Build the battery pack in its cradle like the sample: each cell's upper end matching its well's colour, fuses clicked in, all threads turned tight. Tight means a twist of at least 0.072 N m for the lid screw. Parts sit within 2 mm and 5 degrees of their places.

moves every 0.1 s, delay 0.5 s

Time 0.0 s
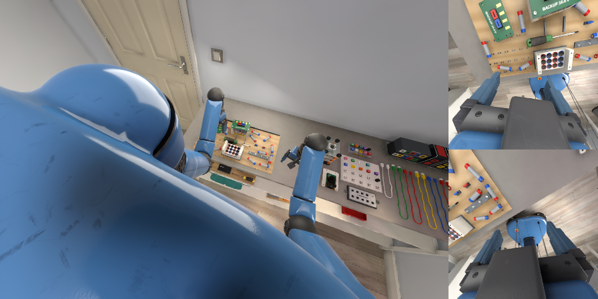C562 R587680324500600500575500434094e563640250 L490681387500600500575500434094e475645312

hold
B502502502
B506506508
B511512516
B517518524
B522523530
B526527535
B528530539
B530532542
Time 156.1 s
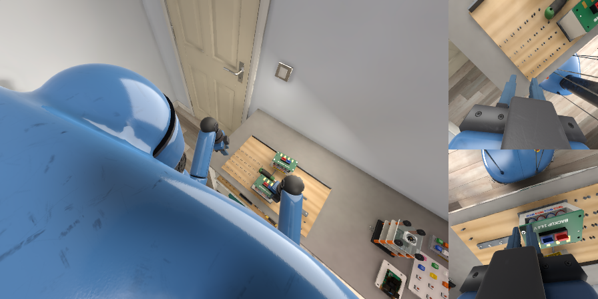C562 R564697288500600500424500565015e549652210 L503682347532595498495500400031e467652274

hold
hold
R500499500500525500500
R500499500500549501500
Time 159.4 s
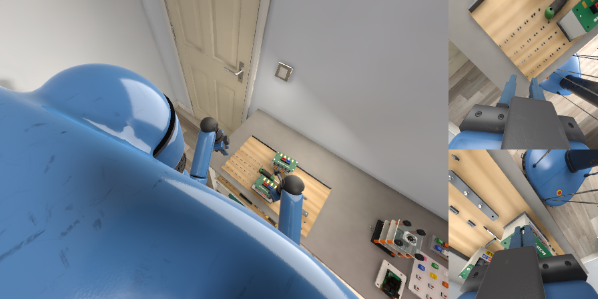C562 R564697288500600500403500474007e549652210 L503682347532595498495500400031e467652274

hold
hold
R500499499500475500500
R500500500500450500500
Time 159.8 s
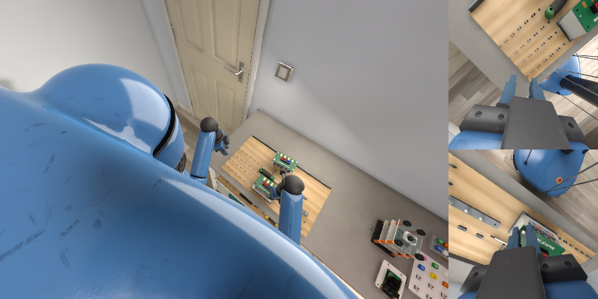C562 R564697288500600500400500494015e549652210 L503682347532595498495500400031e467652274

R500500500500442500500
R500500500500442500500
R500500500500442500500
R500500500500441500500
R500499500500441500500
R500499500500441500500
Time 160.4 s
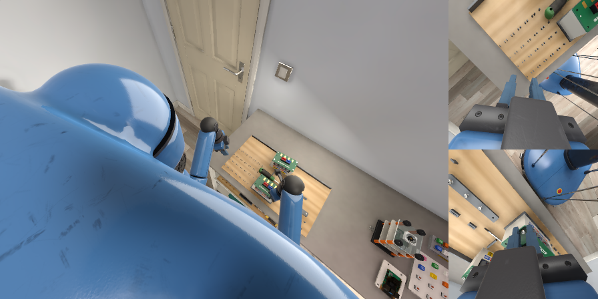C562 R564697288500600500409500458015e549652210 L503682347532595498495500400031e467652274

R500500500500442500500
R500500499500442500500
R500500499500441500500
R500500500500441500500
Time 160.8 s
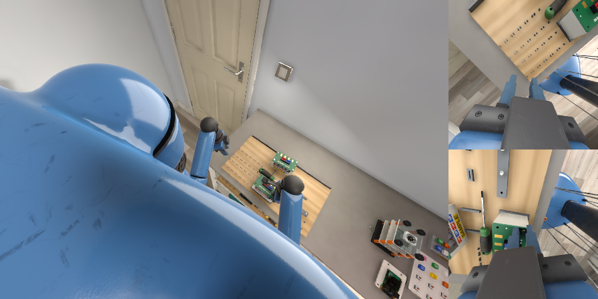C562 R564697288500600500476500403015e549652210 L503682347532595498495500400031e467652274

R500500500500441500500
R500499500500442500500
R500499500500442500500
R500500500500441500500
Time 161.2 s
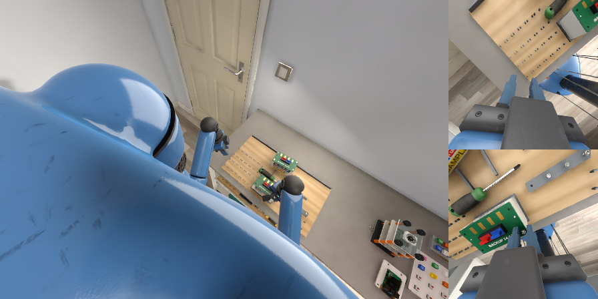C562 R564697288500600500560500420015e549652210 L503682347532595498495500400031e467652274

R499500500500441500500
R499500500500442500500
R500500500500441499500
R500500500500441499500
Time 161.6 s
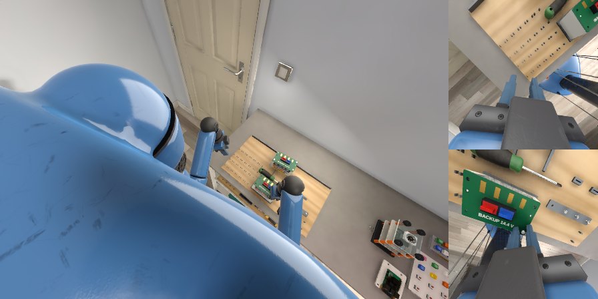C562 R564697288500600500600500497015e549652210 L503682347532595498495500400031e467652274

R500500500500442500500
R500499500500442500500
R500499500500441500500
R500500500500441500500
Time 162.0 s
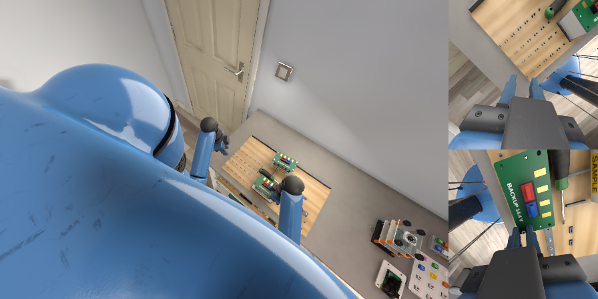C562 R564697288500600500565500576015e549652210 L503682347532595498495500400031e467652274

R500500500500441500500
R500500500500445500484
R500500500500466500500
hold
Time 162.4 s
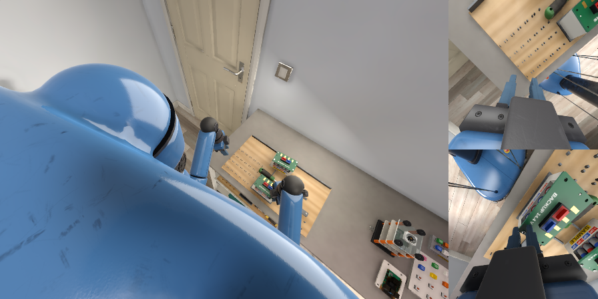C562 R564697288500600500481500598015e549652210 L503682347532595498495500400031e467652274

hold
R500499500500500500500
hold
hold
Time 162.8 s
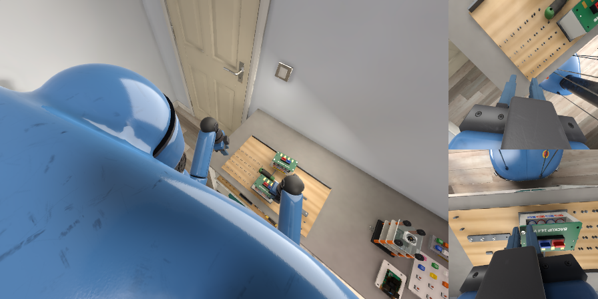C562 R564697288500600500413500548015e549652210 L503682347532595498495500400031e467652274

R500500500
hold
hold
R500500500500525500500
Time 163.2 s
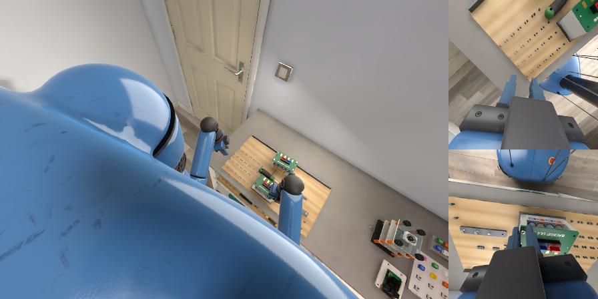C562 R564697288500600500408500539013e549652210 L503682347532595498495500400031e467652274

R500500500500550500500
R500500500500557500500
R500500500500558500500
R500500500500559500500
R500500500500559500500
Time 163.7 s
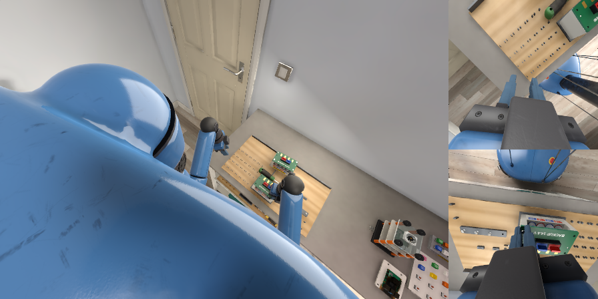C562 R564697288500600500410500544007e549652210 L503682347532595498495500400031e467652274

R500500500500558500500
R500500500500558500500
R500500500500559500500
R500500500500559500500
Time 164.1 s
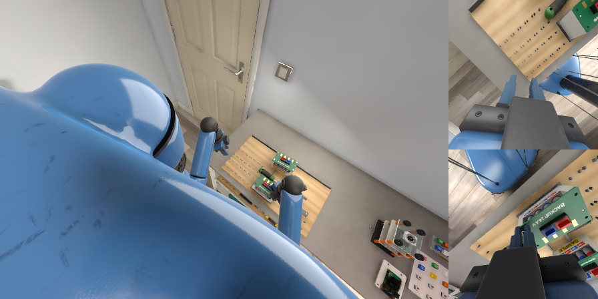C562 R564697288500600500476500597007e549652210 L503682347532595498495500400031e467652274

R500500500500558500500
R500500500500559500500
R500500500500559500500
R500500500500559500500
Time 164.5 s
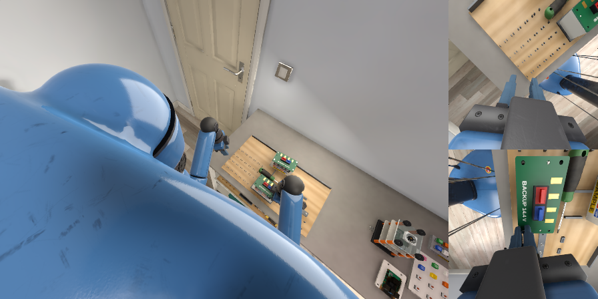C562 R564697288500600500561500579007e549652210 L503682347532595498495500400031e467652274

R500500500500558500500
R500500500500559500500
R500500500500559500500
R500500500500558500500
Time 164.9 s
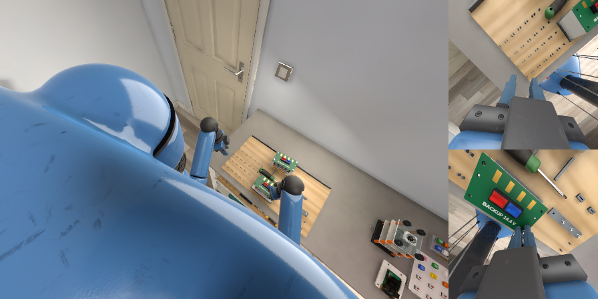C562 R564697288500600500600500502007e549652210 L503682347532595498495500400031e467652274

R500500500500558500500
R500500500500559500500
R500500500500559500500
R500501500500558500500
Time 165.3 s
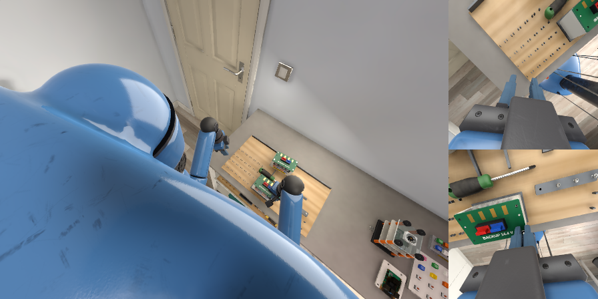C562 R564697288500600500564500423007e549652210 L503682347532595498495500400031e467652274

R500501500500558500500
R500501500500559500500
R500501500500559500500
R500501500500555500510
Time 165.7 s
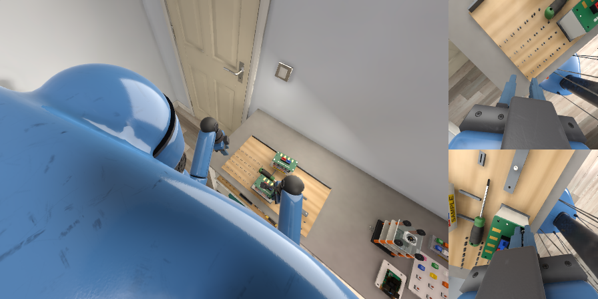C562 R564697288500600500480500402007e549652210 L503682347532595498495500400031e467652274

R500501500500534500508
hold
hold
hold
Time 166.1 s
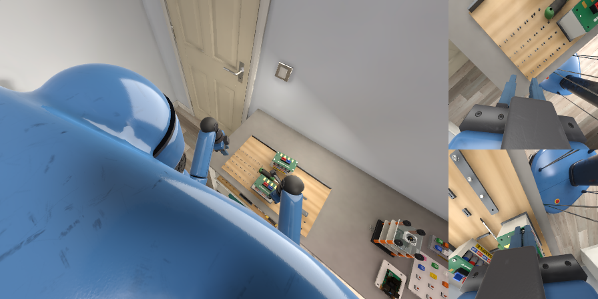C562 R564697288500600500411500454007e549652210 L503682347532595498495500400031e467652274

hold
R500499500500475500500
R500499500500450500500
R500500500501442500500
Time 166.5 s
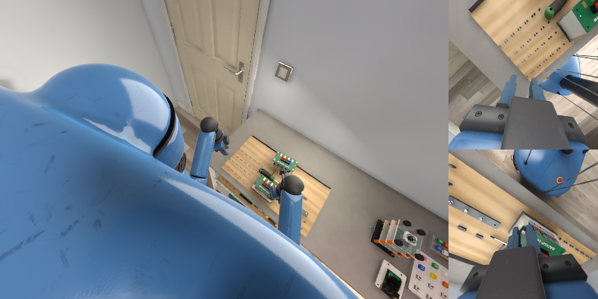C562 R564697288500600500400500494015e549652210 L503682347532595498495500400031e467652274

R500500500500442500500
R500500499500442500500
R500500500500441500500
R500500500500441500500
R500499500500442500500
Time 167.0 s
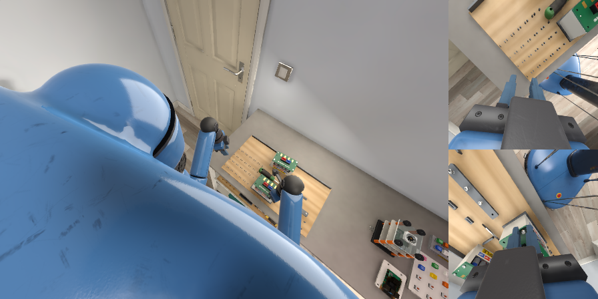C562 R564697288500600500415500448015e549652210 L503682347532595498495500400031e467652274

R500499500500441500500
R500500500500441500500
R500500500500442500500
R500500500500442500500
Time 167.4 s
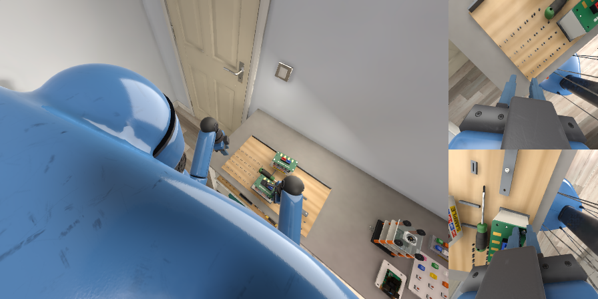C562 R564697288500600500487500401015e549652210 L503682347532595498495500400031e467652274

R500500500500441499500
R500500500500441499500
R500499500500441500500
R500499500500442500500
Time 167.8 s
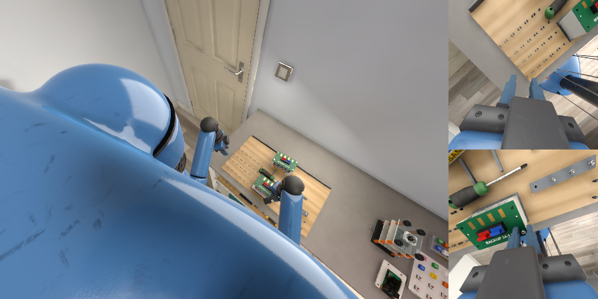C562 R564697288500600500569500428015e549652210 L503682347532595498495500400031e467652274

R500500500500442500500
R500500499500441500500
R500500500500441500500
R500500500500442500500
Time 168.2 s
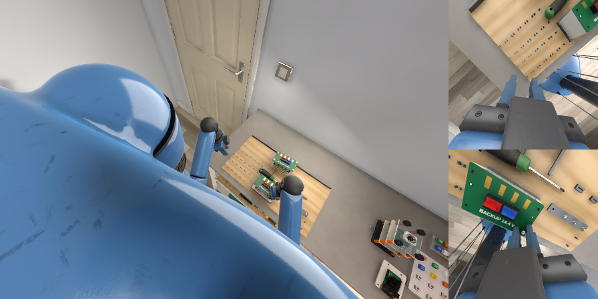C562 R564697288500600500600500509015e549652210 L503682347532595498495500400031e467652274

R499500500500442500500
R500500500500442499500
R500500500500441499500
R500499499500441500500
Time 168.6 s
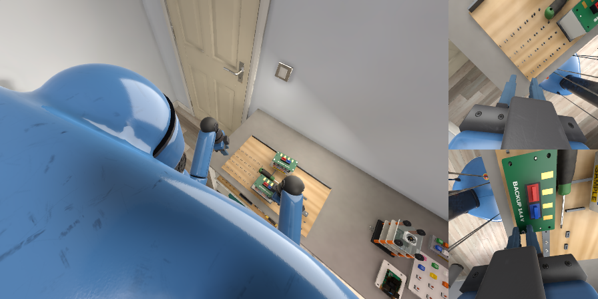C562 R564697288500600500555500583015e549652210 L503682347532595498495500400031e467652274

R500499499500441500500
R500500500500446500484
R500500500500466500500
hold
